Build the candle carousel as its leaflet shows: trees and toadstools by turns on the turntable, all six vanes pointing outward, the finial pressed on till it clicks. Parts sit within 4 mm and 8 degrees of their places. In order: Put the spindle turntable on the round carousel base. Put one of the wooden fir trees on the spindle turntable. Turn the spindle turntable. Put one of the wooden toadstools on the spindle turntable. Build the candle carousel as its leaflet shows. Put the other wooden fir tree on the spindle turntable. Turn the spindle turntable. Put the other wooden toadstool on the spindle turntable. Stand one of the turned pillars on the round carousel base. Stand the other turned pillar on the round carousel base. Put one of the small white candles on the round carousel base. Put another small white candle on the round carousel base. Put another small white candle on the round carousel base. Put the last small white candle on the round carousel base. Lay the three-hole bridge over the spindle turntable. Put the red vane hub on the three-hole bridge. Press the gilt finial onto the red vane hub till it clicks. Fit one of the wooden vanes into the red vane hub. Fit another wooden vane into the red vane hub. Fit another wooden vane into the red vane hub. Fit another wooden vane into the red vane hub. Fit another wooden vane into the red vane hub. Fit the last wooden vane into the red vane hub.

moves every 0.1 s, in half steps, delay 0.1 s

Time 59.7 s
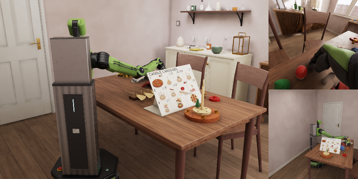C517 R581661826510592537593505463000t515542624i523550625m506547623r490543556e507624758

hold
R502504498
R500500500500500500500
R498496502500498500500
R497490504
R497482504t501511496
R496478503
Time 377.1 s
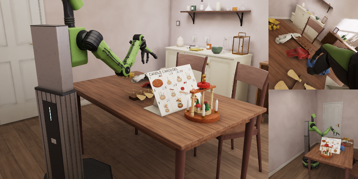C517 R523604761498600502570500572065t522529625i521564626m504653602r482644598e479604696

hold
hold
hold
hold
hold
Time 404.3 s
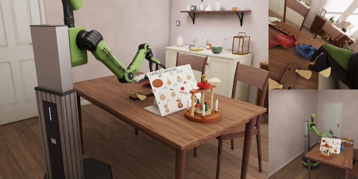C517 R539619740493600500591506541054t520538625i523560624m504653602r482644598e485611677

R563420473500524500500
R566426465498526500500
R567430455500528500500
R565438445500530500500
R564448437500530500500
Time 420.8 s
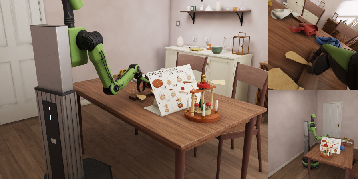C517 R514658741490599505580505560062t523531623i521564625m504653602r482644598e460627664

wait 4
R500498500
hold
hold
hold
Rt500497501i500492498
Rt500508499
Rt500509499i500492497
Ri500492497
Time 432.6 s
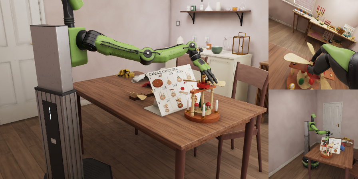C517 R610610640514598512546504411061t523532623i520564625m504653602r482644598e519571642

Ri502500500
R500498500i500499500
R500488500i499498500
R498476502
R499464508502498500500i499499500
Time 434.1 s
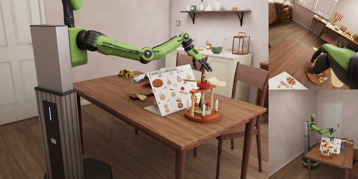C517 R604598678506598521574510433062t523531624i521564625m504653602r482644598e518573658

R475486600501468496500
R471488599499468496500
R467490599499468496500
R460494596499466496500
R458496592497466494500
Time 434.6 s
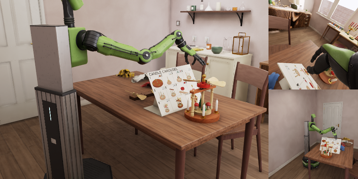C517 R596595704503597522591507458062t523531624i521564625m504653602r482644598e514578668

R455500589497466492500
R451506585497466492500
R444514582497468494500
R442518576497468494500
R435526571495466493500
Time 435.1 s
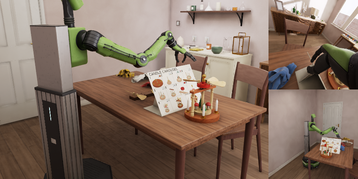C517 R582597726502598520599500488062t523531624i521564625m504653602r482644598e507586676

R430534566495466493500
R425542560495468495500
R422548553496468497500
R421554543496470497500
R420558535496472497500
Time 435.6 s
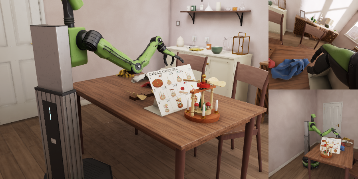C517 R565606740503599517599495516062t523531624i521564625m504653602r482644598e498597678

R417560527496474499500
R416562521496476501500
R417564513496476501500
R416564507496478503500
R415564499497480504500
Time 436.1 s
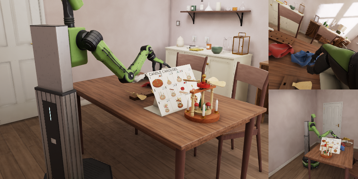C517 R541624745501599513591494541062t523531624i521564625m504653602r482644598e481615674

R417564495497482504500
R420562489497484504500
R423558486497486504500
R429552483497488506500
R439546484497490506500
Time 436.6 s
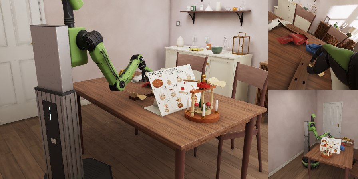C517 R520640742495599510584499555062t523531624i521564625m504653602r482644598e466625666

R454536486499492504500
R468528488499496504500
R483516494
R494506499
hold
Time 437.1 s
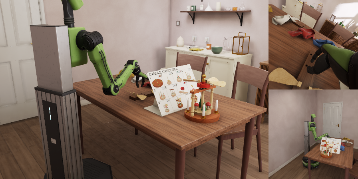C517 R511648739491599508581502558062t523531624i521564625m504653602r482644598e460628662

hold
B499500499
B494500490
B486500477
B482500470
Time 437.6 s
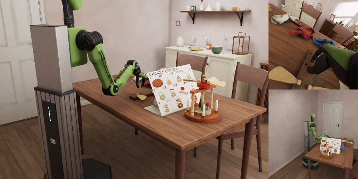C517 R512648734491599508583503556062t523531624i521564625m504653602r482644598e458628658

R497496494 B486500477
hold
hold
hold
hold
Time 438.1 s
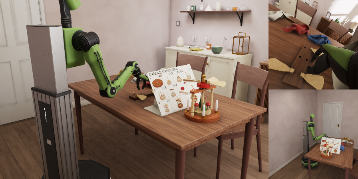C517 R513648726492599508585503552062t523531624i521564625m504653602r482644598e456628653

hold
hold
hold
R489502506499498504500
R476502505495494507500
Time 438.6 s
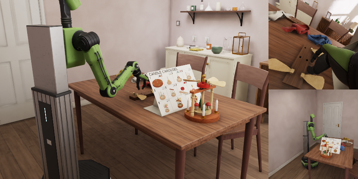C517 R512648725492599508585503553062t523531624i521564625m504653602r482644598e456628653

R469506494494492503500
R468512484496490499500
R476520485498492498500
R487520492500494498500
R494514497
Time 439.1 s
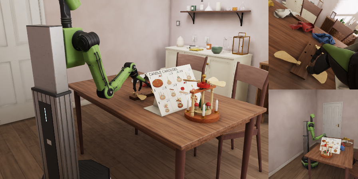C517 R506651723490599504581506558062t523531624i521564625m504653602r482644598e452629651

hold
hold
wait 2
R500514500502500498500
R500528502
R498532500502498500500
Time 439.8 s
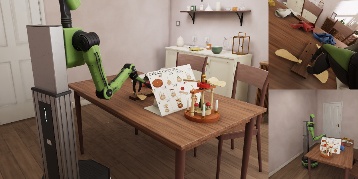C517 R505654723491599505580504559062t523531624i521564625m504653602r482644598e449630649

R498526500
R500516500
hold
hold
hold
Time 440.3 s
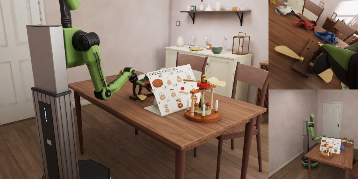C517 R505659723491599505580504560062t523531624i521564625m504653602r482644598e448630648

Rt500492500i500492498
R500500500500500500500t500508498
Rt500511498i500492497
Ri500492497
Rt500510498i500492497
Rt500513497
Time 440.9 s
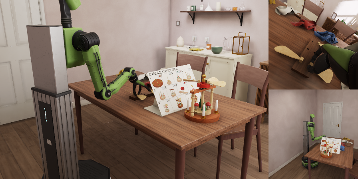C517 R505659723491599505580504560056t523534624i522558624m504653602r482644598e448630648

Rt500515496
Rt499516495
R500500500
Rt498515495
hold
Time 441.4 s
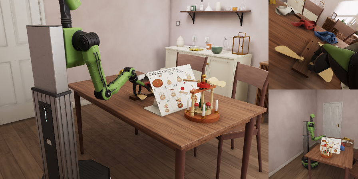C517 R505658723491599505580504560054t523537624i522560624m504653602r482644598e448630648

hold
hold
R500490500
R500478500
R502470502
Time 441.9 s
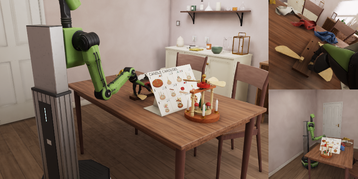C517 R505658723491599505580504560053t522538624i522560625m504653602r482644598e448630648

R500470502
R500478500
hold
hold
hold
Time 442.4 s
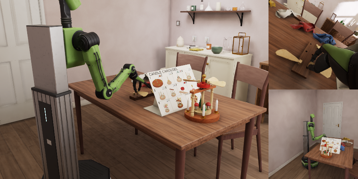C517 R505652723491599505580504560053t520539624i522561625m504653602r482644598e450630650

R504484503500500500500
R513466508500502500500
R522448511500506500500
R528438512500508500500
R536424513500510500500
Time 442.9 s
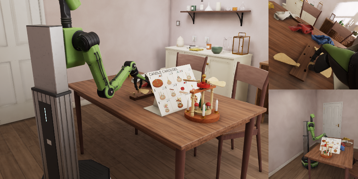C517 R507646724491599505581504558053t520539624i522561625m504653602r482644598e454628653

R544414514500512500500
R550408509500516500500
R553406501500518500500
R556408493500522500500
R558410484500524500500
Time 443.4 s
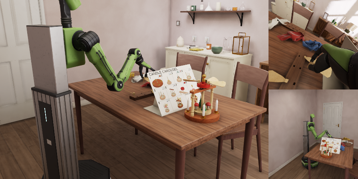C517 R519623727492599507588504547053t520539624i522561625m504653602r482644598e469620664

R561416476500526500500
R564420469500530500500
R569428460500532498500
R573436454500532498500
R576446448501532496500
